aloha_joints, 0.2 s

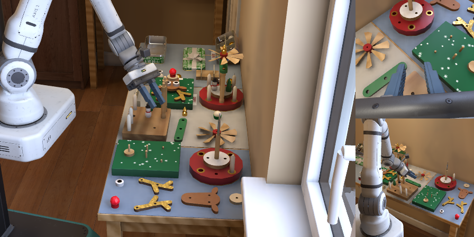R joints -36 18 139 -92 41 -33, 478 119 136, 64 -35 -69, -48 -88 1, 30. Torso joints 437. Camera 940 -1465 1052, -21 84 -51, 97 25 2
[-0.621, 0.316, 2.424, -1.598, 0.718, -0.580, 0.27, 0.437]

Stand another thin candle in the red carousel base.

[-0.787, 0.304, 2.451, -1.457, 0.776, -0.550, 0.27, 0.437]
